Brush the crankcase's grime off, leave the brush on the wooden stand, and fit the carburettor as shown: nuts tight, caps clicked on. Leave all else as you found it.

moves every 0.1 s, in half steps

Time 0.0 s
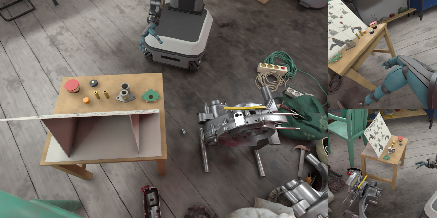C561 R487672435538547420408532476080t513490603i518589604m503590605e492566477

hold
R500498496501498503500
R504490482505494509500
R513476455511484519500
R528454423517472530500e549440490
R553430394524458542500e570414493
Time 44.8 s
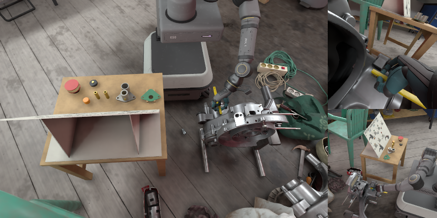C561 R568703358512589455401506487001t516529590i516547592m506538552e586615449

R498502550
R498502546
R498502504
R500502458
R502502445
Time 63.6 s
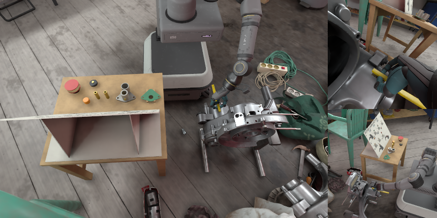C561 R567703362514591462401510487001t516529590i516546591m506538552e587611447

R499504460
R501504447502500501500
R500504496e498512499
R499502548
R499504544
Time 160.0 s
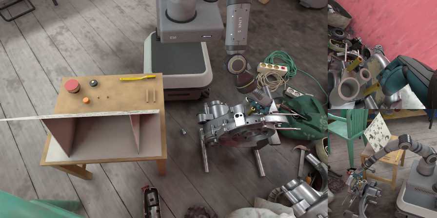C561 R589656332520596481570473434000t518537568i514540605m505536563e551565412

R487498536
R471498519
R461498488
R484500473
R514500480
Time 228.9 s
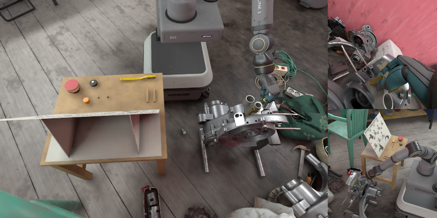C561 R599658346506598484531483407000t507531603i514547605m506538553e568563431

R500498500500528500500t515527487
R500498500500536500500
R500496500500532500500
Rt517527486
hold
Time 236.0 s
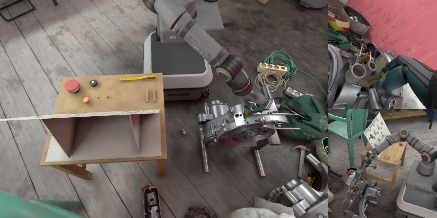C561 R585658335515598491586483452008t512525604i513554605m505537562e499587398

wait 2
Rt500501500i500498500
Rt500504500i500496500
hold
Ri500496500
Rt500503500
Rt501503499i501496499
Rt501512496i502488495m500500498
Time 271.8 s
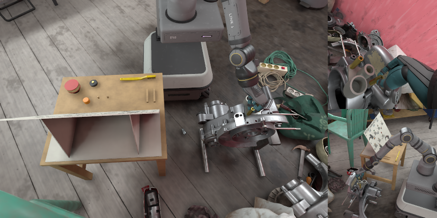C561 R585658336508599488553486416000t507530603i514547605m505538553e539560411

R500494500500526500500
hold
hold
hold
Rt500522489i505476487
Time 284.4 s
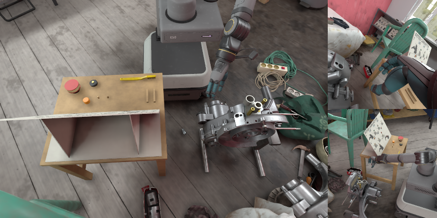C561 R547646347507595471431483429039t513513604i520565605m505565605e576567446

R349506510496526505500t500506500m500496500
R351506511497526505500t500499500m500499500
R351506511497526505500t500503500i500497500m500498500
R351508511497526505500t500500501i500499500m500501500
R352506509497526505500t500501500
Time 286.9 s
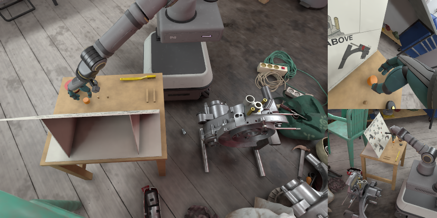C561 R420662354500600500400500491034t513516604i520562605m505563605e506582398

hold
R500500500
hold
R500502500
R500514500
R502524501
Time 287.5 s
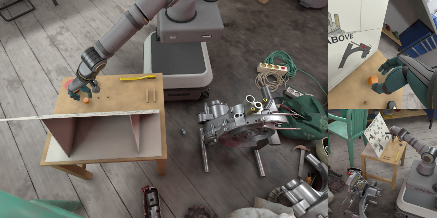C561 R420663354500600500400500491034t513516604i520562605m505563605e505582398

R502532501
R500530500
hold
R500510500
hold
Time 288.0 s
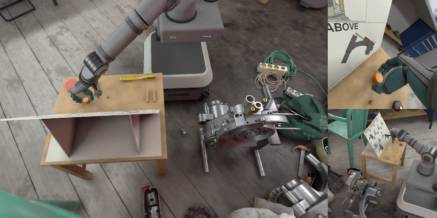C561 R420668354500600500400500491034t513516604i520562605m505563605e505585397

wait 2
Rt500501500i500499500m500499500
Rt500505500i500495500m500495500
hold
Rt500505500i500495500m500495500
Rt500504500i500495500m500495500
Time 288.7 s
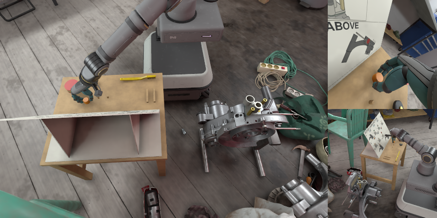C561 R420668354500600500400500491024t513521604i520558605m505558605e505585397

Rt500504500i500495500m500495500
Rt500501500i500494500m500495500
Rt500502500i500499500m500499500
Rt500505499i499499499m500499499
Rm500500499
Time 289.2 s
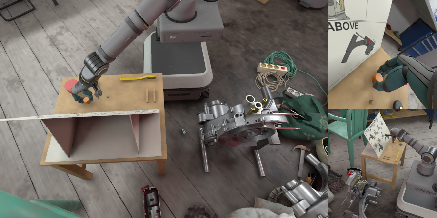C561 R420668354500600500400500491021t513521605i520554606m505555606e505585397

Rt501507499i500497499m500497499
hold
hold
hold
R500480500
R500462500
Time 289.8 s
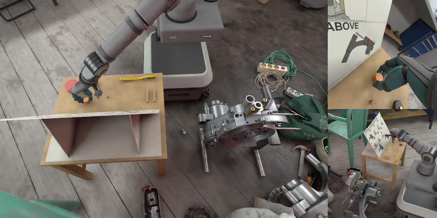C561 R420668354500600500400500491019t513522605i521555605m505555605e505585397

R500450500
R500450500
R500464500
hold
R500490500
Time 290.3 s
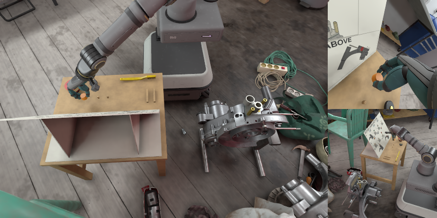C561 R420660354500600500400500491019t513522605i521555605m505555605e506580398

hold
hold
hold
R502474501
R511446501498498504500
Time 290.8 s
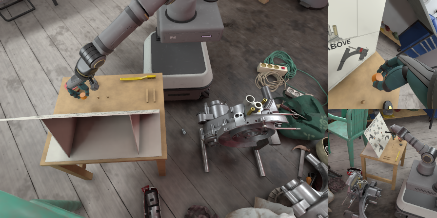C561 R420659354500600500400500491019t513522605i521555605m505555605e506579398

R540426499492494507500
R573424499485490513500
R608442501479486517500
R630466502475482519500
R641486501476480517500
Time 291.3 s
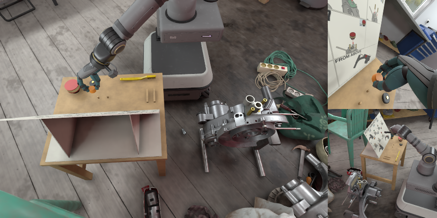C561 R437646354491599488402489483019t513522605i521555605m505555605e522566403

R646494501477478516500
R646498501481478513500
R648498502485478508500
R646500501488478506500
R645498498490478502500
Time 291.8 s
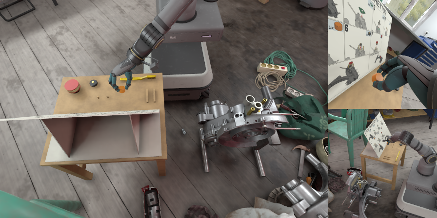C561 R463646353486596475406479472019t513522605i521554605m505555605e544561412

R645498498493478501500
R645498498495478497500
R645498498497478496500
R643498497498478495500
R643498497500478496500
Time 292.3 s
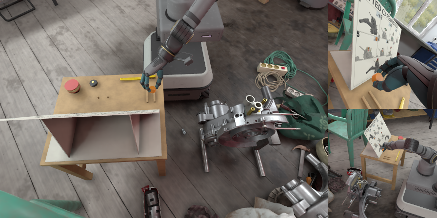C561 R494645352492595469412479458019t513522605i521554605m505555605e561561425

R643498497500478496500
R643498497501478494500
R644498495501478494500
R644498495503476493500
R644496495505476494500
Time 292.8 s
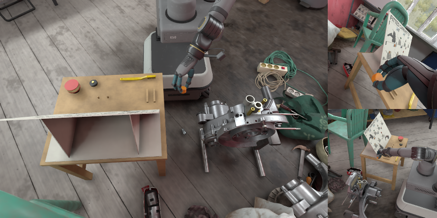C561 R522645352500595469419482445019t513522605i521554605m505555605e573564440

R644496495509476495500
R644496495511478496500
R644498495512478497500
R644498495516478499500
R645496494521478501500
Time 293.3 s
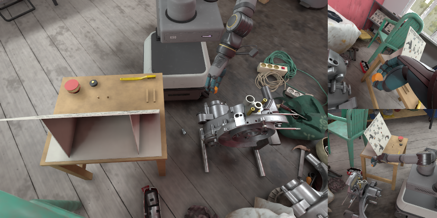C561 R551644351505597477428488432019t513522605i521554605m505555605e578568450

R647496493525478503500
R647496493528478507500
R643500493531478508500
R629514489529480509500
R612532484525484508500
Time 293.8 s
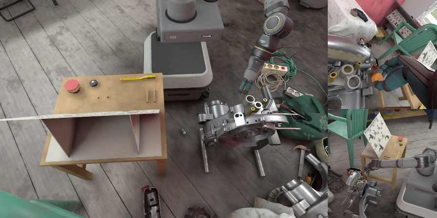C561 R576645350503600495437498422019t513522605i521554605m505555605e580573448

R578550486
R545558488
R520546494
hold
hold
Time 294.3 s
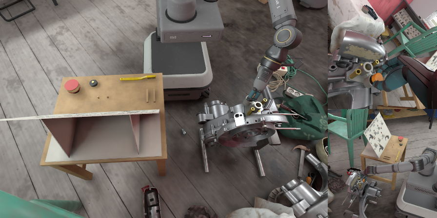C561 R587654348500600502441502419019t513522605i521554605m505555605e582580442

hold
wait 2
R498504499
R498508499502498501500
R496510498
R498510499
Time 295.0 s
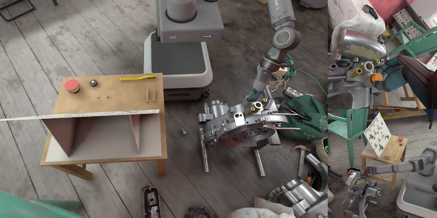C561 R586655348500600502441502419019t513522605i521554605m505555605e582580442

R498510499500500500500
R500508500
R498506499
hold
hold
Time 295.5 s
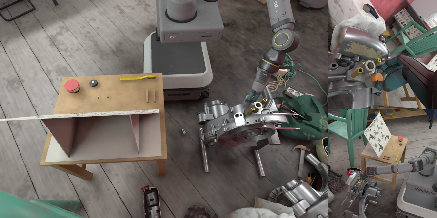C561 R586656348500600502441502419019t513522605i521554605m505555605e582581441

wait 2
Rt500503500i499498500m500499500
Rt499500500i500499500m500499500
Rt500499500i500501500m500501500
Rt500499500i500502500m500502500
Rt500498500i500503500m500503500
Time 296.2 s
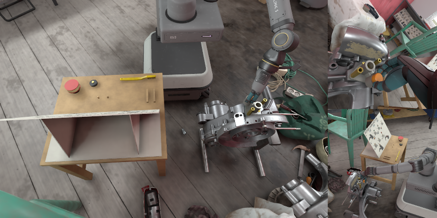C561 R586657348500600502441502419023t513521605i521556606m505556606e582581441

Rt500497500i500503500m500503500
Rt500495500i500505500m500505500
Rt500497500
hold
Rt500500499
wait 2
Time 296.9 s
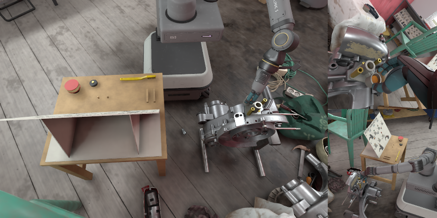C561 R586657348500600502441502419032t513517604i521561606m505562606e582581441

hold
hold
R497488501
R496468503
R488454506
R480450510
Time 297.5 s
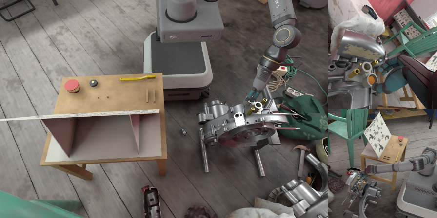C561 R585652349500600502441502419032t513517604i521561606m505562606e582579442

R477460511
hold
R491488505
hold
hold
hold
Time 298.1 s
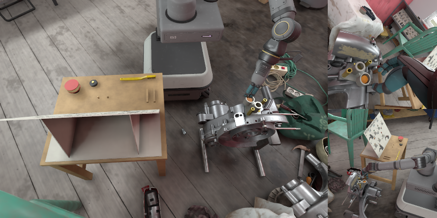C561 R583648350500600502441502419032t513517604i521561606m505562606e580575444

R472500502495504497500t500498500i499502499m500502499
R443500504487510496500t500494500i499506499m500506499
R405500508477516491500t500495500
R381502512472520489500i500504500
R364502515471522491500
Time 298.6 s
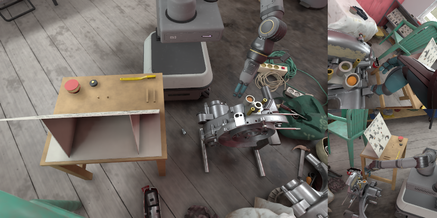C561 R572648351504600492436497423042t513512604i520567605m505567605e580572448

R357502516473524492500
R355504517476526495500
R355504517479526497500
R355504517482526500500
R355502517487526500500
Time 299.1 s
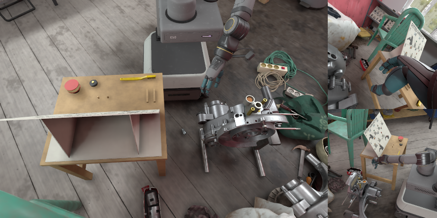C561 R544649353505597476424488436043t513512604i520567605m505568605e577568449

R356502518490526502500
R355504520494526504500
R357504521496526505500
R356504522497526505500
R358502523499526506500
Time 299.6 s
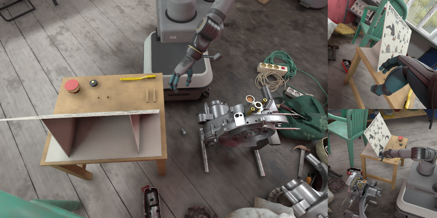C561 R516650357499596470414484451043t513512604i520567605m505568605e572564439

R357502525501526507500
R357502525501526507500
R357502525502526505500
R359504526503524504500
R358502528503524504500
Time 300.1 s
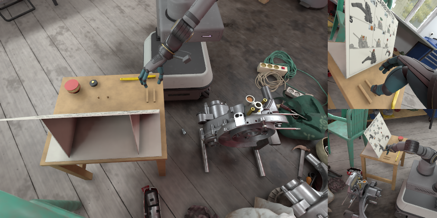C561 R488650361490596472408481466043t513512604i520567605m505568605e562562425

R358502528505526503500
R357502530508526502500
R358502532510526498500
R358502532511524496500
R358502534512524493500
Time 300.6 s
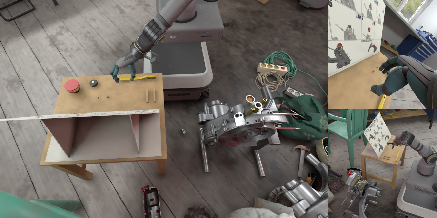C561 R460651367486597479403482481043t513512604i520567605m505568605e545560413

R358502534517524488500
R357500536521526483500
R359504535523524480500
R371522534520522481500
R389544529518518482500
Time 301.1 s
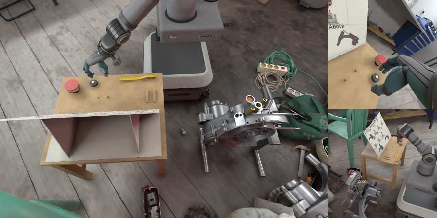C561 R436652373493600493400493494043t513512604i520567605m505568605e521562406

R423560521512514488500
R455564512508508493500
R480548506
hold
hold
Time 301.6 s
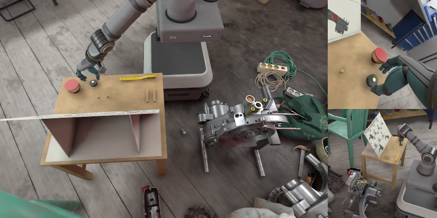C561 R424662377500600500400500501043t513512604i520567605m505568605e510570402

hold
hold
hold
R501514498
R503526499
R503536499
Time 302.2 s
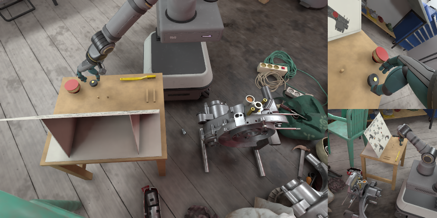C561 R424664377500600500400500501043t513512604i520567605m505568605e509571401

R502536501
R500528500
hold
R500506500
hold
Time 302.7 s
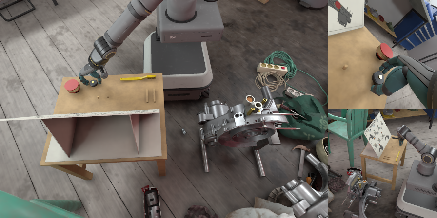C561 R424669377500600500400500501043t513512604i520567605m505568605e508574400

hold
Rt500504500i500497500m500498500
Rt500506500i500495500m500495500
hold
Rt500504500i500496500m500496500
Rt500503500i500496500m500496500
Rt500503500i500496500m500496500
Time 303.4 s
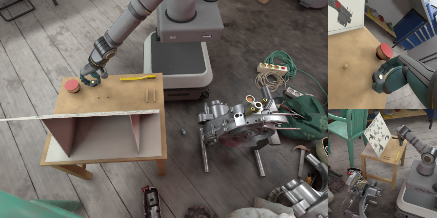C561 R424669377500600500400500501031t513518604i520561605m505561605e509574400

Rt500499500i500501500m500496500
Rt501507499i500497500
Rt502525492i499489497m500490496
Rt505539482i498480494m499483492
Rt505541478i497478492m499480490
